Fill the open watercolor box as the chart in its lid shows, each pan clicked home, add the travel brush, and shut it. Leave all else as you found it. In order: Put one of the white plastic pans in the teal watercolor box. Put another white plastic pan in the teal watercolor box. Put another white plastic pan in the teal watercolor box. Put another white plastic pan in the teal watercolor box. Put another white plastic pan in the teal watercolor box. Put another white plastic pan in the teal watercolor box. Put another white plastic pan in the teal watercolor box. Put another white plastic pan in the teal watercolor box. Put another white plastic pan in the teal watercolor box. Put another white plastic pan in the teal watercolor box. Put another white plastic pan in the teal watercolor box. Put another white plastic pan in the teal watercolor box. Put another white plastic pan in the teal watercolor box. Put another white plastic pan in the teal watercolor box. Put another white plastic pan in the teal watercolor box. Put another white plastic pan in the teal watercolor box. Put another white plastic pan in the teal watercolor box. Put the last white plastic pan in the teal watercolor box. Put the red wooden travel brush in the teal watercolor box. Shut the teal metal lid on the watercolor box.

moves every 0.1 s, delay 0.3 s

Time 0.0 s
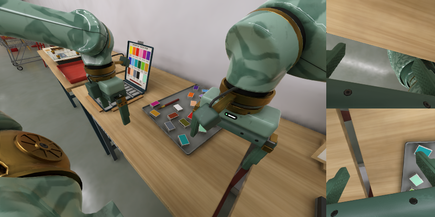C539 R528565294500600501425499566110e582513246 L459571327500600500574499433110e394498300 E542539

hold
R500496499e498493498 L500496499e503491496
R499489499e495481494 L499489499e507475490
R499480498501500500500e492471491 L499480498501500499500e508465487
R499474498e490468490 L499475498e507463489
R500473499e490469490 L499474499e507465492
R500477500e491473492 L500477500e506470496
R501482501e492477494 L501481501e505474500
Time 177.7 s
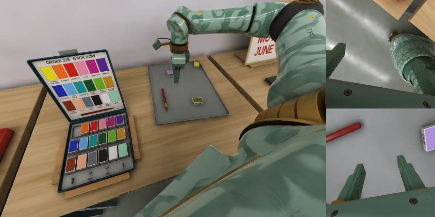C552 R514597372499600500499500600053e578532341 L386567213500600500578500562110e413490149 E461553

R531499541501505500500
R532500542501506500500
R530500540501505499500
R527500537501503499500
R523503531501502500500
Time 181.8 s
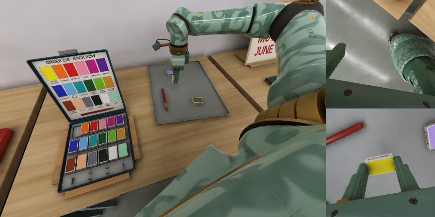C552 R510597365500600501501499600043e577532341 L386567213500600500578500562110e413490150 E461553

R468500458499495501500
R467500458499496500500
R465501461499496500500
R462501463500495501500e453496503
R460500466500495501500
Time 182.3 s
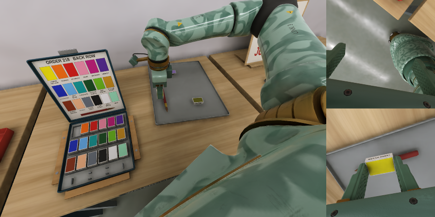C552 R492597342500600501492499600043e563531346 L386567213500600500578500562110e413490150 E461553

R457500469499495500500
R454500473499496500500
R453500477500496501500
R451500480500495501500
R450500484500495501500
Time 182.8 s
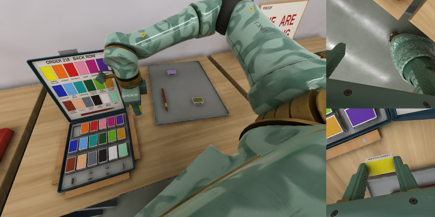C552 R471598323501600500484500599043e537529347 L386567213500600500578500562110e413490150 E461553

R449500487500496501500
R448500489500496501500
R449500490500496501500
R451501490
R458503491501499502500
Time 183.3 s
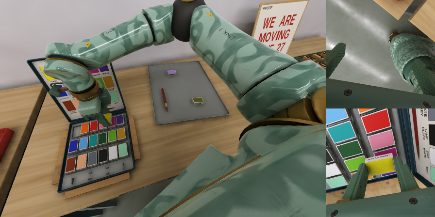C552 R444598313501600500475500597043e509530338 L386567213500600500578500562110e413490150 E461553

R466507493
R476510496500499501500
R487512498
R495510500
hold
